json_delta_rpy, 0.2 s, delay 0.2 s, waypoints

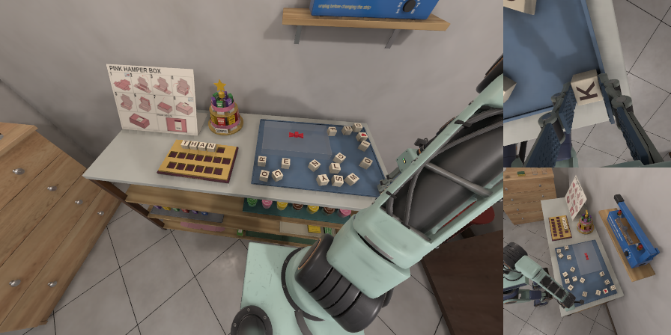R 377 -340 865, 0 0 -100, -3 -100 0, 33. Base. Camera -7 144 1431, 59 7 -81, 12 -99 0

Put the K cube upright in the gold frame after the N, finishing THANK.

{"arm": {"position": {"x": -1.2, "y": 9.9, "z": 40.0}, "rotation": {"roll": -0.1, "pitch": -0.1, "yaw": -0.9}, "grip": 0.20}, "base": {"forward": -0.7, "left": -0.4, "turn_left": 0.0}}
